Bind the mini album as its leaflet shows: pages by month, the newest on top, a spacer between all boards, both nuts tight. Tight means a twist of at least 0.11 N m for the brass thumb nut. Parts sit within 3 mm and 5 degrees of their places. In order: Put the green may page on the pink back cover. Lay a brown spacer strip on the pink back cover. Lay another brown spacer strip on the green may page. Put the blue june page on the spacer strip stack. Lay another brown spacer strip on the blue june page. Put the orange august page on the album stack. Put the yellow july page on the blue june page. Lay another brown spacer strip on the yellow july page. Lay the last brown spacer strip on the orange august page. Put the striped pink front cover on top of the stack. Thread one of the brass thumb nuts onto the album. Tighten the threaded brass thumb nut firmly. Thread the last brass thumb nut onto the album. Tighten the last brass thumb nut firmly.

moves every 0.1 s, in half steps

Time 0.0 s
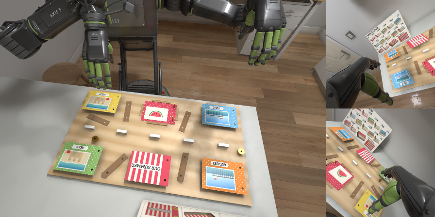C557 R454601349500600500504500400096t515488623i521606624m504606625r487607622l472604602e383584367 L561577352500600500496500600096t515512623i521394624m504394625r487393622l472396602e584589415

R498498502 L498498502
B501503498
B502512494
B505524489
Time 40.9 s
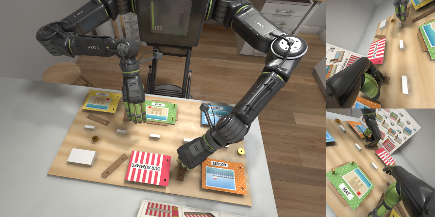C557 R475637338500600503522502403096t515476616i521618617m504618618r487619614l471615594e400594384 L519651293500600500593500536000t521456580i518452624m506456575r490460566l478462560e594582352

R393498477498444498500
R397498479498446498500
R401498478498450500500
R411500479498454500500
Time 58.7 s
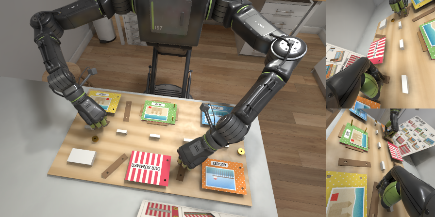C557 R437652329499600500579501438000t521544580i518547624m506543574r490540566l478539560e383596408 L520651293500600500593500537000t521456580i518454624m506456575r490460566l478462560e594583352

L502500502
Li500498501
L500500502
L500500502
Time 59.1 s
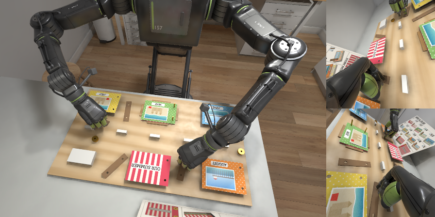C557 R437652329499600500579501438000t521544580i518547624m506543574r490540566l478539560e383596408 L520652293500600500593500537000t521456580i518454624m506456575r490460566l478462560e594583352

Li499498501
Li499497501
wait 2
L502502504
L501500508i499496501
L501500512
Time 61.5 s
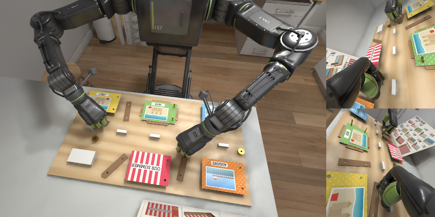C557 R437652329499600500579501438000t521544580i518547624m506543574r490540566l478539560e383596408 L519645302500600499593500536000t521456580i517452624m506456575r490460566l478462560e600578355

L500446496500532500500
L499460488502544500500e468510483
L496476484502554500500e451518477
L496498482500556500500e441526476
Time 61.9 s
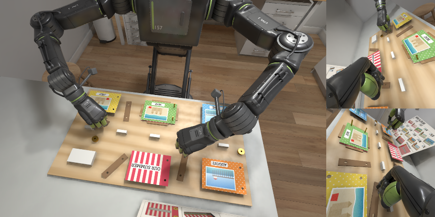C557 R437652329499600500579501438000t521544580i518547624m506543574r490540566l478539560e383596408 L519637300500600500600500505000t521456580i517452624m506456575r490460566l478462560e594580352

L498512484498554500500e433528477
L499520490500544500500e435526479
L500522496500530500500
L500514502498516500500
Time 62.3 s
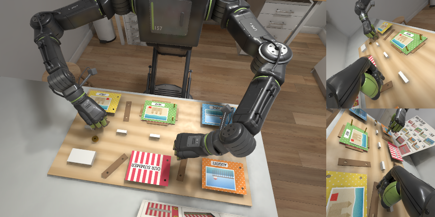C557 R437652329499600500579500438000t521544580i518547624m506543574r490540566l478539560e383596408 L518641297500600501596500472000t521456580i517452624m506456575r490460566l478462560e582585348

hold
hold
hold
L504484498500484500500
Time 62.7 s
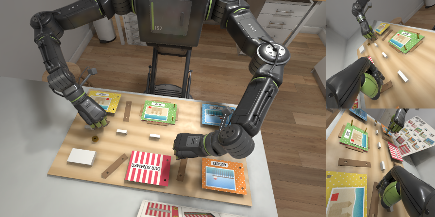C557 R437652329499600500579500438000t521544580i518547624m506543574r490540566l478539560e383596408 L518641297500600500595500470000t521456580i517452624m506456575r490460566l478462560e581586348

L506470495500466500500
L509472491500452500500
L513486487500444500500
L512506485500440500500e535480512
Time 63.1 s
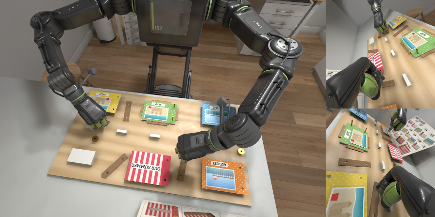C557 R437652329499600500579500438000t521544580i518547624m506543574r490540566l478539560e383596408 L519637295500600500600500503000t521456580i517452624m506456575r490460566l478462560e590582351

L509522487500444500500e525480509
L505528493500458500500
L504526500500476500500
L502516502500490500500
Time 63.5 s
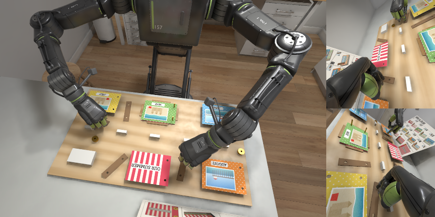C557 R437652329499600500579501438000t521544580i518547624m506543574r490540566l478539560e383596408 L520643292501600501594499535000t521456580i517452624m506456575r490460566l478462560e594579353

hold
hold
hold
L498504504
L497510506498498502500
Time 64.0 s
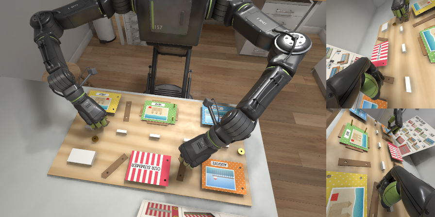C557 R437652329499600500579501438000t521544580i518547624m506543574r490540566l478539560e383596408 L520644292500600500593499536000t521456580i517452624m506456575r490460566l478462560e595580353

L497518506
L500522502
L502520502
L502514502
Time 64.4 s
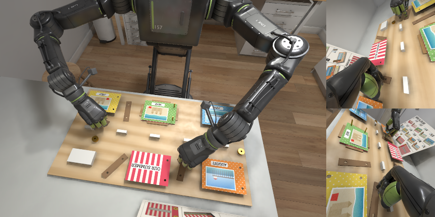C557 R437652329499600500579501438000t521544580i518547624m506543574r490540566l478539560e383596408 L520649293500600500593500537000t521456580i517452624m506456575r490460566l478462560e595582353

L500512502
L500512502
L500508502
hold
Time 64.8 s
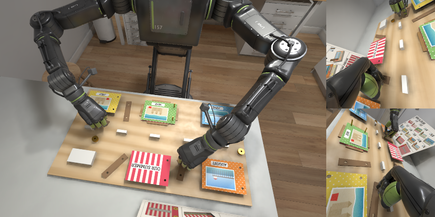C557 R437652329499600500579501438000t521544580i518547624m506543574r490540566l478539560e383596408 L520651293499600500593501537000t521456580i517453624m506456575r490460566l478462560e594584353

hold
Li500499500
hold
hold
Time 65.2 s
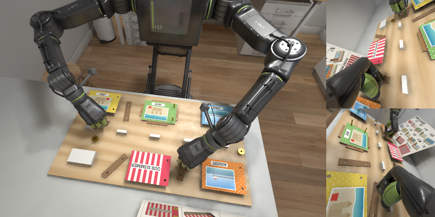C557 R437652329499600500579501438000t521544580i518547624m506543574r490540566l478539560e383596408 L520652293499600500593501537000t521456580i518454624m506456575r490460566l478462560e594584353

L502500502
Li500498501
hold
L502500502
Li499498501
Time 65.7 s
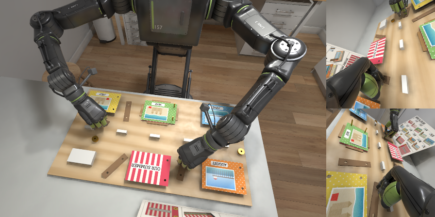C557 R437652329499600500579500438000t521544580i518547624m506543574r490540566l478539560e383596408 L520652293499600500593501537000t521456580i517453624m506456575r490460566l478462560e594584353

hold
Li499497501
L500502504i499498501
L501500508
L501500512i499497501
L499500512i499498501
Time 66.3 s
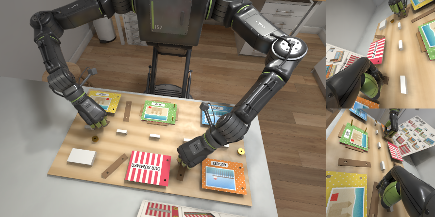C557 R437652329499600500579501438000t521544580i518547624m506543574r490540566l478539560e383596408 L520652294499600500593501537000t521456580i517452625m506456575r490460566l478462560e595584353

L499500514
L500500516
L502500516
L500498518
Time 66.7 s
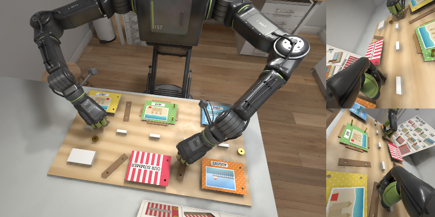C557 R437652329499600500579501438000t521544580i518547624m506543574r490540566l478539560e383596408 L519652297500600500593501537000t521456580i517451625m506456575r490460566l478462560e597583354

L500498518i500501500
L498498518
L498498520
L500498518i500501500
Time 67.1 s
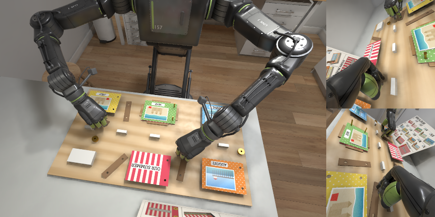C557 R437652329499600500579501438000t521544580i518547624m506543574r490540566l478539560e383596408 L519652301500600500593500537000t521456580i517452625m506456575r490460566l478462560e599582354

L501498512
hold
hold
L500492502
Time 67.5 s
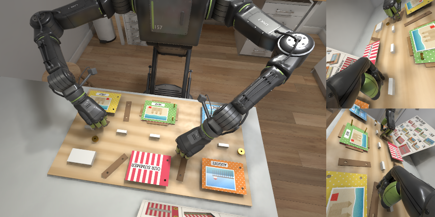C557 R437652329499600500579501438000t521544580i518547624m506543574r490540566l478539560e383596408 L519652302500600500593500537000t521456580i517452624m506456575r490460566l478462560e599581355

L500482502
L500464502
L500452500500504500500
L500444498500518500500
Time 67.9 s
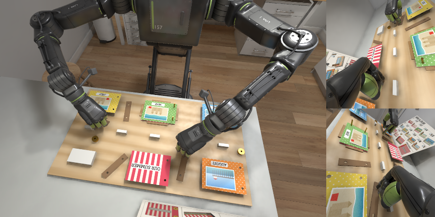C557 R437652329499600500579501438000t521544580i518547624m506543574r490540566l478539560e383596408 L519644302500600500594500534000t521456580i517452624m506456575r490460566l478462560e600579355

L499446494500532500500
L499462486500546500500
L496480480500554498500
L496498480500556498500e433520471
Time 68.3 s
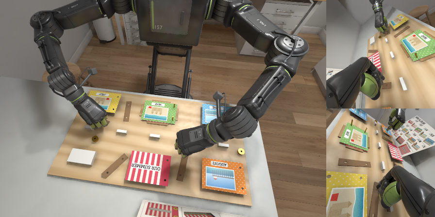C557 R437652329499600500579501438000t521544580i518547624m506543574r490540566l478539560e383596408 L518637298500600500600500498000t521456580i517452624m506456575r490460566l478462560e594581352

L496512482500554500500e425520474
L497520488500542500500
L500520496500530500500
Ri499502501 L502514502500516500500
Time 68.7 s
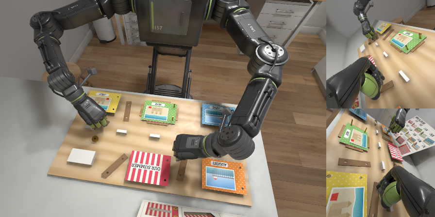C557 R437652329499600500579500438000t521544580i518547624m506543574r490540566l478539560e383596408 L517641296500600501595501470000t521456580i517452624m506456575r490460566l478462560e581586348

Ri499501500 L502504502
hold
hold
L502482500498484498500
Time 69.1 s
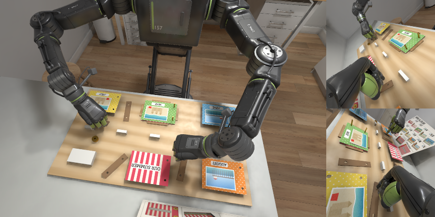C557 R437652329499600500579500438000t521544580i517547624m506543574r490540566l478539560e383596408 L517641296500600500596500471000t521456580i517452624m506456575r490460566l478462560e580586348

Ri500502501 L504468498498466498500
L509470493500452500500
Re502504498 L513486489500444502500e548478515
Ri500499500 L515504488500440500500
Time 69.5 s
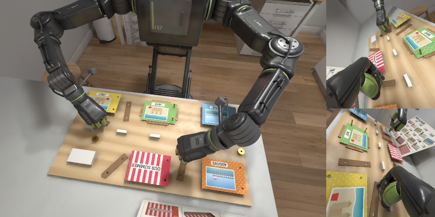C557 R437652329499600500579500438000t521544580i517549625m506543574r490540566l478539560e383596408 L519637294501600500600499509000t521456580i517452624m506456575r490460566l478462560e589581351

L511520491500442500500
L506528495500458502500
L504526500500476500500
L502516502498490500500
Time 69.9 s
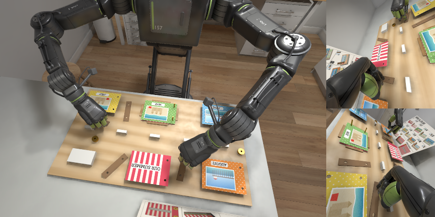C557 R437652329499600500579501438000t521544580i517548625m506543574r490540566l478539560e383596408 L520643292501600500593499536000t521456580i517452624m506456575r490460566l478462560e595580353

hold
L502498502500500500500
L502498502
L500498502
L498504504500498500500
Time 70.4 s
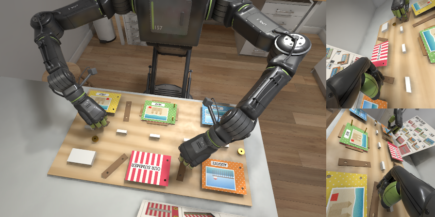C557 R437652329499600500579501438000t521544580i517548624m506543574r490540566l478539560e383596408 L520643292501600500593499536000t521456580i517452624m506456575r490460566l478462560e595580353

L498512504
L498518504
L500522502
L502520502e496508496
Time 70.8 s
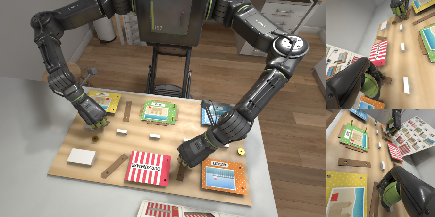C557 R437652329499600500579500438000t521544580i517548625m506543574r490540566l478539560e383596408 L520647293501600500593499537000t521456580i517452624m506456575r490460566l478462560e595582353

L502516502e496506498
L500514502e494508497
L500514502
L500506502
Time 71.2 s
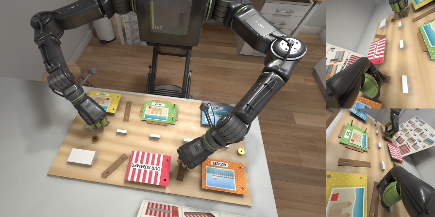C557 R437652329499600500579501438000t521544580i517548624m506543574r490540566l478539560e383596408 L520651293501600500593499537000t521456580i517452624m506456575r490460566l478462560e594584352

hold
hold
hold
L502500502
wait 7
L500500504
L501500506
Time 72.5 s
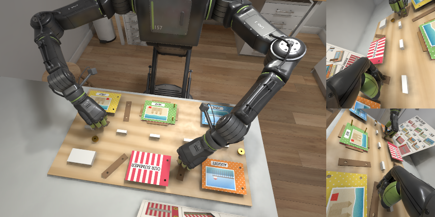C557 R437652329499600500579500438000t521544580i517548624m506543574r490540566l478539560e383596408 L520651293501600500593499537000t521456580i517453624m506456575r490460566l478462560e594584352

L501500508
L501500510
L499500514
L500498516
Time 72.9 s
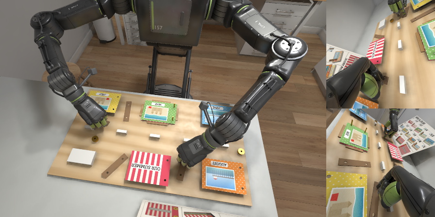C557 R437652329499600500579501438000t521544580i517548624m506543574r490540566l478539560e383596408 L520652295501600500593499537000t521456580i517453624m506456575r490460566l478462560e595583353

L500498516
L500498516500500502500
L500498516
L500498518
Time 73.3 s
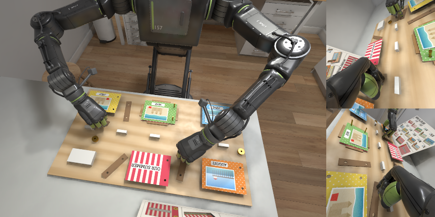C557 R437652329499600500579501438000t521544580i517548624m506543574r490540566l478539560e383596408 L519652298500600500593500537000t521456580i517452624m506456575r490460566l478462560e597583354

L498498520
L498500520
L500500516
hold
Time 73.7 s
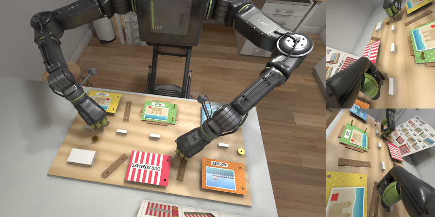C557 R437652329499600500579501438000t521544580i517548624m506543574r490540566l478539560e383596408 L519652302500600500593500537000t521456580i517452624m506456575r490460566l478462560e599582355

hold
hold
L500490502
L500480502
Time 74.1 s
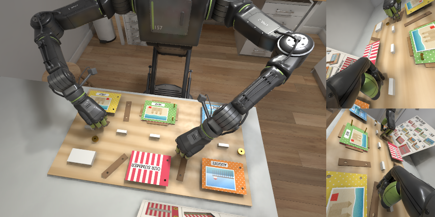C557 R437652329499600500579501438000t521544580i517548624m506543574r490540566l478539560e383596408 L519651302500600500593500537000t521456580i517452624m506456575r490460566l478462560e599581355

L500464502
Ri499500499 L500452502500502500500
L500444498500516500500
Ri500501500 L501446494500532500500
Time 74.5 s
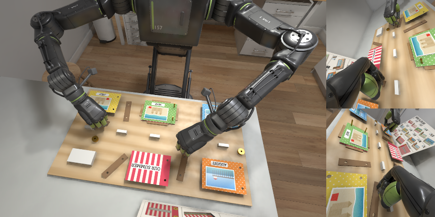C557 R437652329499600500579501438000t521544580i517547624m506543574r490540566l478539560e383596408 L519641302500600500596500529000t521456580i517452624m506456575r490460566l478462560e600579355

L499460486500546500500
Ri500501501 L496478482500554500500e452516479
L496498480500556500500e437518474
Ri499504501 L496510480498554500500
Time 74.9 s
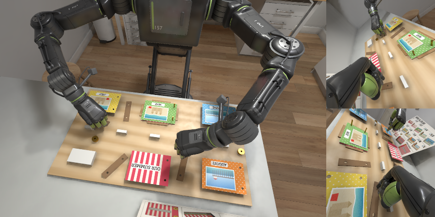C557 R437652329499600500579501438000t521544580i517548625m506543574r490540566l478539560e383596408 L518638297500600500599500488000t521456580i517452624m506456575r490460566l478462560e590582351

Ri499500500 L497520488498544500500
Ri500502501 L500524496500530500500
Ri499503501 L502514500500516500500
Ri500499500
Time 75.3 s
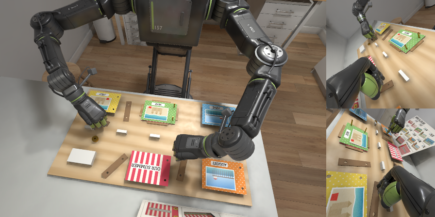C557 R437652329499600500579500438000t521544580i517550625m506543574r490540566l478539560e383596408 L517641296499600500595501469000t521456580i517452624m506456575r490460566l478462560e580586348

Ri500498499
hold
Ri500499500
Ri500499500 L502492502500492500500
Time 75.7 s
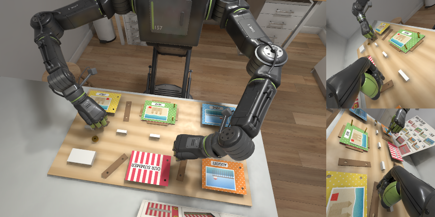C557 R437652329499600500579501438000t521544580i517547624m506543574r490540566l478539560e383596408 L517641296500600500595500470000t521456580i517452624m506456575r490460566l478462560e580586348

L502478500500478500500
Ri500501500 L506470497500462500500
L509476493500450500500e548476513
L513492489500442500500e546474517
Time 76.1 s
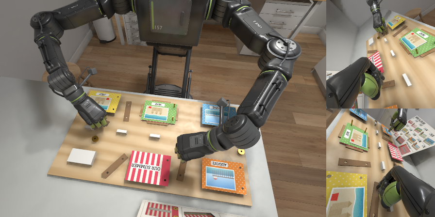C557 R437652329499600500579500438000t521544580i518546624m506543574r490540566l478539560e383596408 L519637294500600500600500501000t521456580i517452624m506456575r490460566l478462560e588583350

L513510489500440500500
Ri500502501 L509524493500448500500
L504528498500464500500
L502522500500480500500
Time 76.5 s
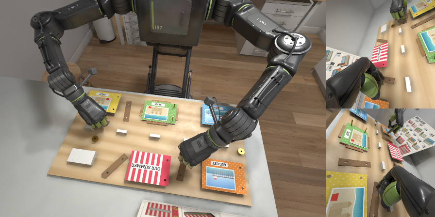C557 R437652329499600500579501438000t521544580i518547624m506543574r490540566l478539560e383596408 L520642293501600501594499535000t521456580i517452624m506456575r490460566l478462560e595580353

L502512502
Ri499501500 L502502502498498500500
hold
hold
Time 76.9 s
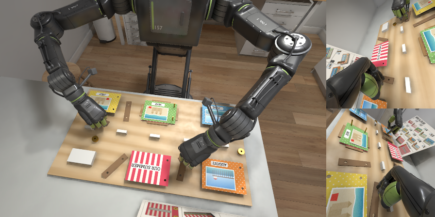C557 R437652329499600500579501438000t521544580i518546624m506543574r490540566l478539560e383596408 L520643293501600500593499537000t521456580i517452624m506456575r490460566l478462560e595580353

L500512504500500502500
Ri500502501 L498524504
L498528502
L500522502
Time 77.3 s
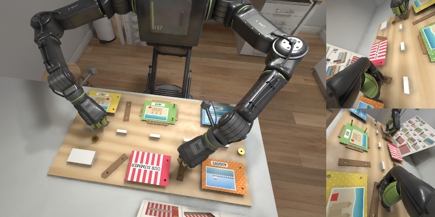C557 R437652329499600500579501438000t521544580i518547624m506543574r490540566l478539560e383596408 L520648293500600500593500537000t521456580i517452624m506456575r490460566l478462560e595583353

L500518502
L500514502
L500508502
hold
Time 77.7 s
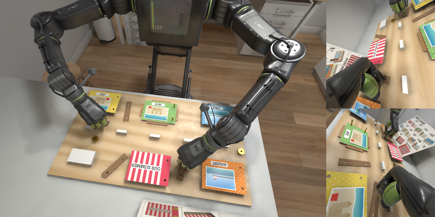C557 R437652329499600500579501438000t521544580i518548624m506543574r490540566l478539560e383596408 L520651293500600500593500537000t521456580i517452624m506456575r490460566l478462560e594585353

hold
hold
hold
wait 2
L502500502
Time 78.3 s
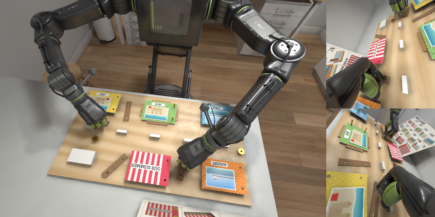C557 R437652329499600500579501438000t521544580i518548624m506543574r490540566l478539560e383596408 L520651293500600500593500537000t521456580i517452624m506456575r490460566l478462560e594585353

hold
hold
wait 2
L500500504
L501500506
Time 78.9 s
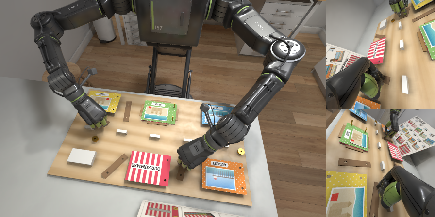C557 R437652329499600500579501438000t521544580i518548625m506543574r490540566l478539560e383596408 L520651293500600500593500537000t521456580i517453624m506456575r490460566l478462560e594585353

Ri499500500 L501500508
L501500510
L501500512
Ri500501500 L499498514
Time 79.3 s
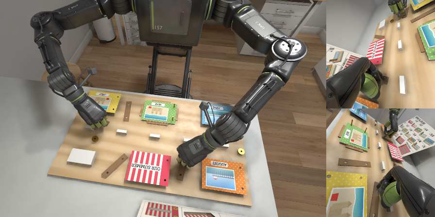C557 R437652329499600500579501438000t521544580i517548624m506543574r490540566l478539560e383596408 L520652295500600500593500537000t521456580i517453624m506456575r490460566l478462560e596585353

L500498516
Ri500501500 L500498516
L500498518
Ri500502501 L498498518
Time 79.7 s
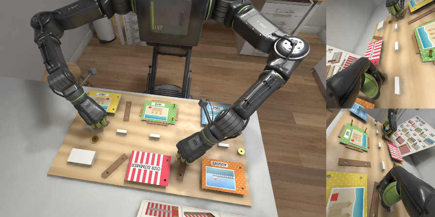C557 R437652329499600500579501438000t521544580i518546624m506543574r490540566l478539560e383596408 L519652298500600500593500537000t521456580i517452624m506456575r490460566l478462560e597584354

L500498518
L498500520
L500500518
L499498512
